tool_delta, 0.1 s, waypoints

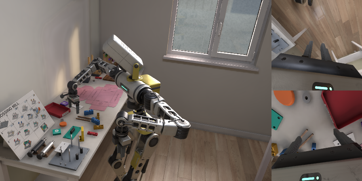R -434 1004 1645, 0 100 0, -67 0 74, 110. L -26 840 969, 0 100 1, 51 1 -86, 28. Base. Camera 1072, 3 44 90, 100 -6 0

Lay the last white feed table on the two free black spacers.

R453560504500500480500 L499499500500501499500 B500500500
